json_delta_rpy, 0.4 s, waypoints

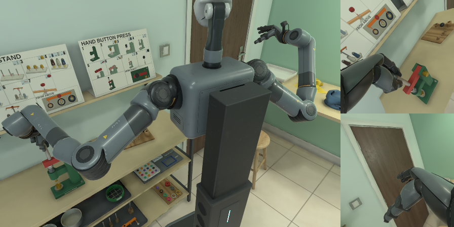R 314 -502 637, 78 46 -42, 59 -75 29, 96, tips 17 -13 122, 29 106 124, 6 107 125, -18 107 121. L 346 643 295, 0 1 -100, -98 20 1, 6, tips 16 -35 123, 25 -59 125, 6 -56 123, -13 -42 57. Base. Camera -571 483 946, 75 -38 -54, -46 -89 -1

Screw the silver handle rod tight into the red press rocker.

{"right": {"position": {"x": 1.0, "y": 0.0, "z": -0.2}, "rotation": {"roll": 0.0, "pitch": 0.1, "yaw": 0.0}}, "left": {"position": {"x": 1.5, "y": -0.6, "z": -0.2}, "rotation": {"roll": -0.5, "pitch": 0.2, "yaw": -51.5}, "grip": 0.00, "thumb": {"thumb_x": 3.8, "thumb_y": -18.4, "thumb_z": -6.9}, "index": {"index_x": -1.0, "index_y": 12.6, "index_z": -4.7}, "middle": {"middle_x": 0.0, "middle_y": 5.1, "middle_z": -2.3}, "ring": {"ring_x": 0.0, "ring_y": -1.0, "ring_z": -1.0}}}
